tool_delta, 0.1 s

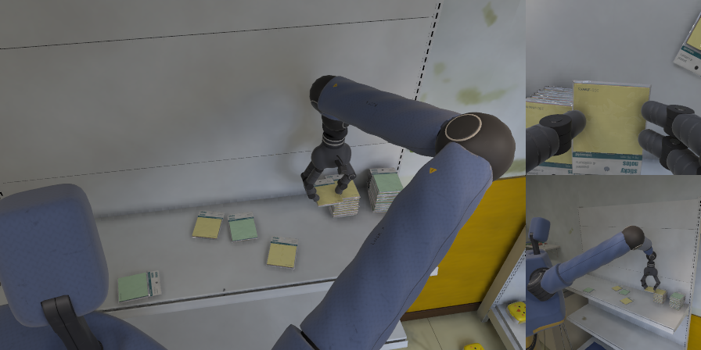R 182 954 978, -1 100 -1, -98 -1 -21, 52, tips 0 -38 176, 15 36 178, -15 36 178. Base. Camera 1082, 0 67 74, 100 1 0

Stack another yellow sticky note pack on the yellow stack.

R481458500501499504485t500511498i500493498m500492498 B500500500
